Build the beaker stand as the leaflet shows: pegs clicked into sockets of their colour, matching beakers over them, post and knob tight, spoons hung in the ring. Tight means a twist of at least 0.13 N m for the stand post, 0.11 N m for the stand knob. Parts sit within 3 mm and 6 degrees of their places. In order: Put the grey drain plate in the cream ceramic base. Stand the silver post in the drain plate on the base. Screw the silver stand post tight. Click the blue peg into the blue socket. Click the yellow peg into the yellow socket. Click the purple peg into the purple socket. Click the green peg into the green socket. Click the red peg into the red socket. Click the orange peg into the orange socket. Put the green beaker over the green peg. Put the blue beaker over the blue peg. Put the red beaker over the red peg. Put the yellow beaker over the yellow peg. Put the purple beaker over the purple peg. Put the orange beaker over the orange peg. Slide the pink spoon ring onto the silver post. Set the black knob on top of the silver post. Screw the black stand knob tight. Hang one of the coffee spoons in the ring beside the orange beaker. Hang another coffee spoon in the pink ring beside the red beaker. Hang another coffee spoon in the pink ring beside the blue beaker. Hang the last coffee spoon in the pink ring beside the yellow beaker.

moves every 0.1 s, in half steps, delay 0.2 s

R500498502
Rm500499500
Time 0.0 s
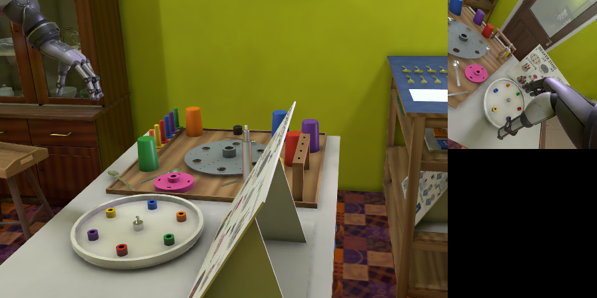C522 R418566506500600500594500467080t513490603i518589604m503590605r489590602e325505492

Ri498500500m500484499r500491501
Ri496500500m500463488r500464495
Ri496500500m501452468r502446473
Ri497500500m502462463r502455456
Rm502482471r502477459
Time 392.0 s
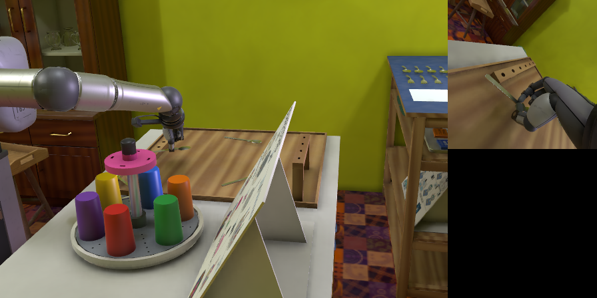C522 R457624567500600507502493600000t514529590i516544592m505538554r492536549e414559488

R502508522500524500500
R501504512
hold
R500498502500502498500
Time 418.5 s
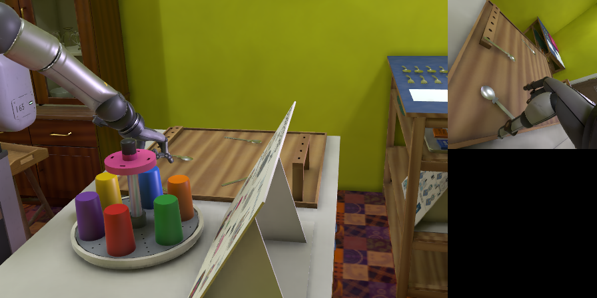C522 R449620531503600497577500564060t513490603i513589604m505536562r492533555e396526473

R517464548t500512494i500489494e509456565
R523452566500498500500t500513487i500488486
R524450574500494502500t501512489i501489489
R526450570502488502500t501512492i501489493
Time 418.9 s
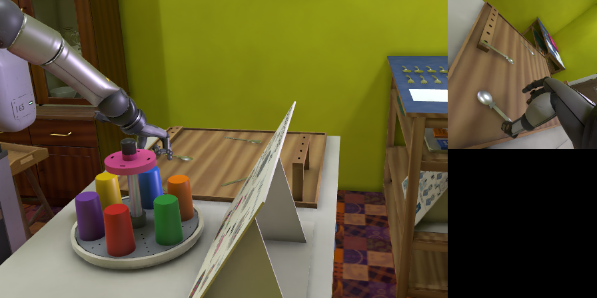C522 R451617534503600497577500564044t513500601i512577602m505536562r492533555e397523478

R527454563504484502500t499501500i500500501
R527466560506474503500t499501499i500499500
R522488558507464507500t500501499i500498499e512516577
R520518554507458509500t501505498i501494497m500500499r500501499e539542530
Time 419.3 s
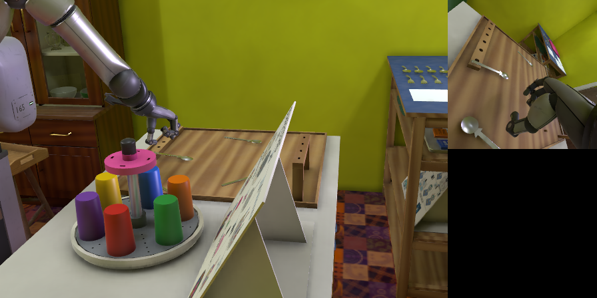C522 R455609546502600499573499568025t513513591i513566592m505536562r492533555e395509509

R520542552507456509500t500500499i500499499r500500499e557560504
R520556554507456509500t500501500i500499500m500500501r500500501e564574493
R522562554509456509500t500502500i500498500m500500499r500500499e564586495
R522564552507456509500t500502500i500499500m500500501r500500501e559594508
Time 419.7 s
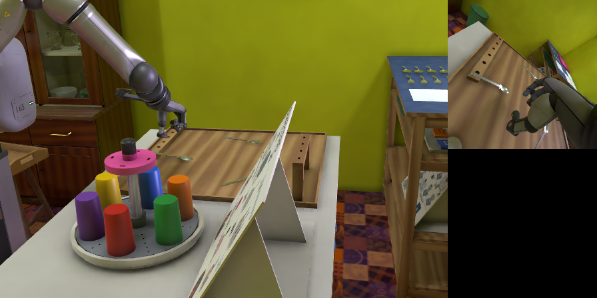C522 R459610555497600503556499583022t513515590i514563591m505537561r492534555e400514519

R521564550507458509500t500501500i500498500
R519562550505460510500i500501500
R515556547505462508500
R512542537503470506500
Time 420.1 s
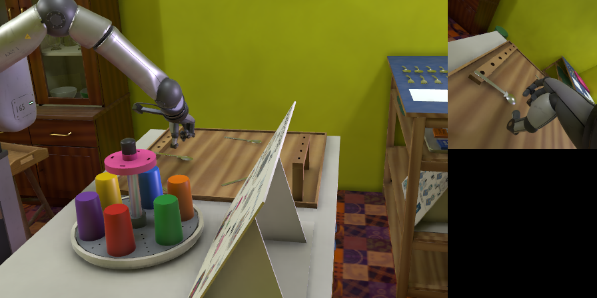C522 R463621564490599505533498594021t513516590i514562591m505536562r492534555e410529520

R507528525502480504500e515562512
R503514514e510536501
R501506506500496500500
hold
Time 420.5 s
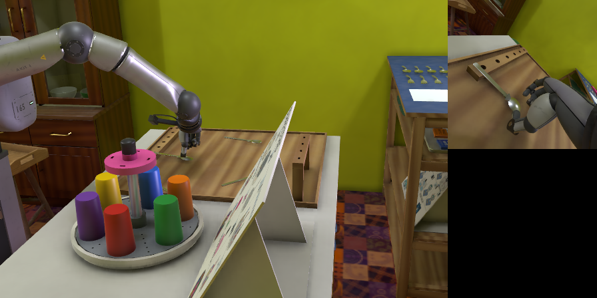C522 R465629571485599505515497599021t513516590i514563591m505536562r492534556e415543525

hold
R498498502500500500500
hold
R500500500
R500506498
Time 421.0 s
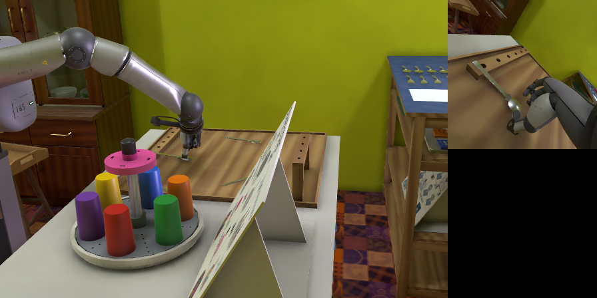C522 R465630571484599505513497599021t513516590i514563591m505536562r492534556e415546525

R500510498
R500512500
R498512500
R498512500
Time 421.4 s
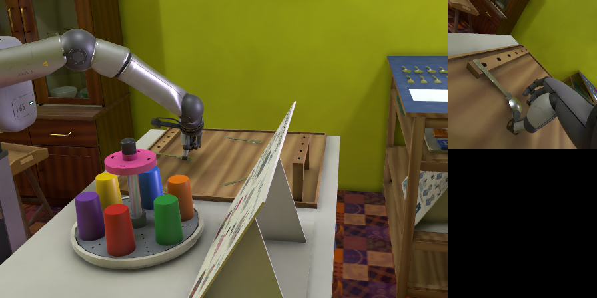C522 R466631571484599505514497599021t513516590i514563591m505536562r492534556e415546525

R498512500
R498512500
R498512500
R500512500
